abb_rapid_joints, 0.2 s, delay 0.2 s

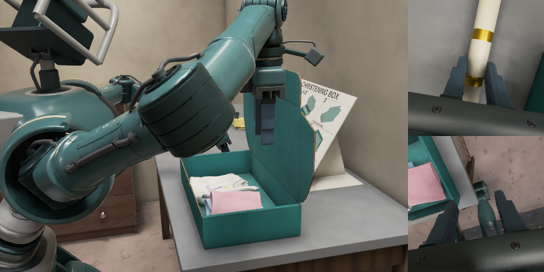R joints 128 48 -96 99 -61 107 -115, 405 -226 291, 0 1 -100, -18 -98 -1, 50. L joints 92 68 -102 102 75 -63 38, 516 359 19, 37 0 -93, -1 -100 -1, 24. Torso joints 270. Base. Camera 148 -862 497, 22 93 -29, 97 -24 -4
T_ROB_R: MoveAbsJ [127.9,48.3,-96.0,99.3,-60.7,107.3,-115.4], vmax, fine, tool0;
T_ROB_R: g_MoveTo 49.6;
T_ROB_L: MoveAbsJ [91.8,67.9,-101.6,102.1,75.2,-62.8,37.6], vmax, fine, tool0;
T_ROB_L: g_MoveTo 24.4;
Set_torso [269.6];
Set_base [0.0,0.0,0.0];

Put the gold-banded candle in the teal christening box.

T_ROB_L: MoveAbsJ [95.9,73.6,-98.3,109.8,77.4,-69.8,37.9], vmax, fine, tool0;
T_ROB_L: g_MoveTo 20.0;
Set_base [0.0,0.1,0.0];
